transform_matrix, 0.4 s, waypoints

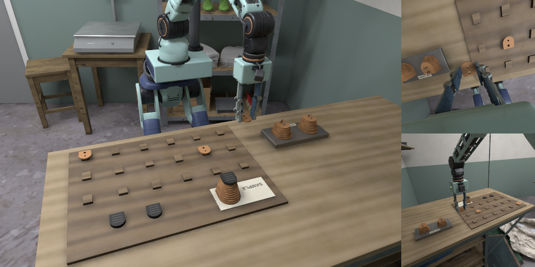R 566 99 933, 0 0 -100, 1 -100 0, 39. Base. Camera 1287 -323 1407, -78 29 -56, 33 94 2
matrix: 1.000 0.005 0.002 0.566 0.005 -1.000 0.000 0.099 0.002 0.000 -1.000 0.933; gripper: 0.039
base: 0.000 0.000 0.000

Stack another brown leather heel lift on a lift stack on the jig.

matrix: 1.000 0.006 0.005 0.580 0.006 -1.000 0.005 0.198 0.005 -0.005 -1.000 0.933; gripper: 0.031
